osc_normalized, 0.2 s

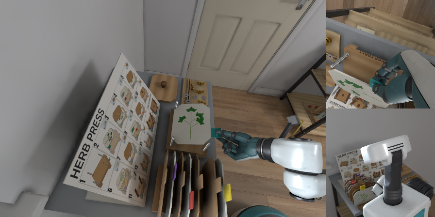R 494 -470 125, 75 -62 -23, -29 1 -96, 0, tips 16 40 124, 24 54 125, 8 53 124, -10 43 56, -22 42 51. Base. Camera 746 -232 608, -11 -58 -80, -99 9 8

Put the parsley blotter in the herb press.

[-0.005, -0.002, -0.159, -0.006, -0.015, -0.009, 1.00, 0.000, 0.000, 0.000, 0.000, 0.000, 0.000, 0.000, 0.000, 0.000, 0.000, 0.000, 0.000, 0.000, 0.000, 0.000, 0.000, 0.000, 0.000]
